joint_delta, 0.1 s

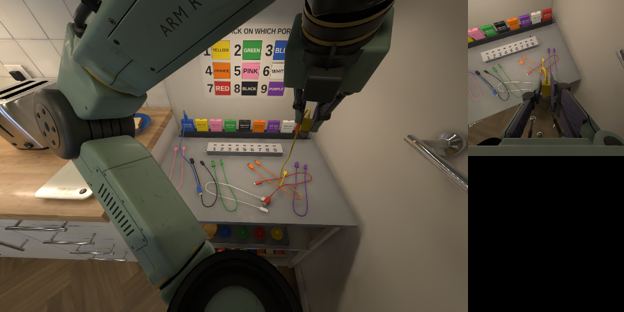R joints -49 115 26 120 -122 -108 109, 489 -130 384, 43 -25 -86, -39 -92 7, 16. Torso joints 596. Base. Head 1 45. Camera 238 1 529, 71 1 -70, 1 -100 0

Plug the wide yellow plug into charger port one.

R507532494455504494587484 B500500500 E499500
